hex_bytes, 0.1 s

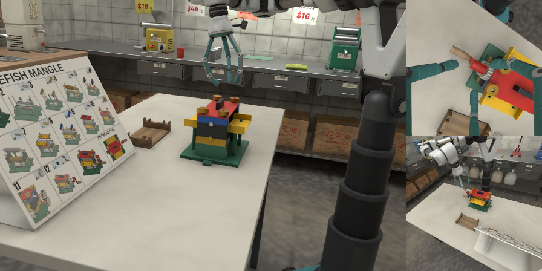R 93 223 1168, 20 97 -14, -27 -9 -96, 60, tips 0 -37 200, 31 18 200, -31 18 199. Base. Camera 413, 2 34 94, 100 -6 0

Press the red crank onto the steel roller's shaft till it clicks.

8227E27A88557717DBA8A800800800800800800800800800802804801
